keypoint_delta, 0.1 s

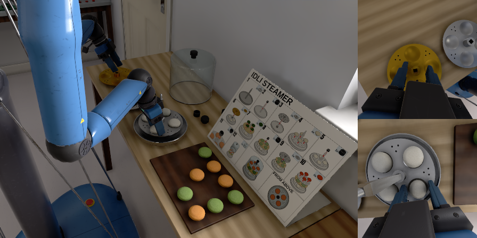R -46 693 815, 23 96 15, 54 0 -84, 54. L -258 681 1227, 49 87 -10, -21 0 -98, 46. Base. Camera 744, 3 63 78, 100 -5 0

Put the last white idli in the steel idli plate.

R500500500498500504502500496 L500500500 B500500500
